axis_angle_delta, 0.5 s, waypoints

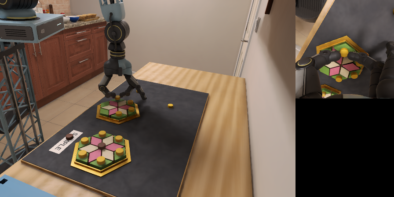R 519 -201 51, 0 0 -100, 97 26 0, 15, tips 0 -22 158, 30 110 168, 0 17 160, -30 110 168. Camera 610 -1038 478, 4 89 -46, 100 -2 5

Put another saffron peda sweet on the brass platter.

position: 0.0 0.0 -0.7; gripper: 1.8; thumb: 0.0 -0.2 0.0; index: 0.0 0.0 0.0; middle: 0.0 0.2 0.0; ring: 0.0 0.0 0.0
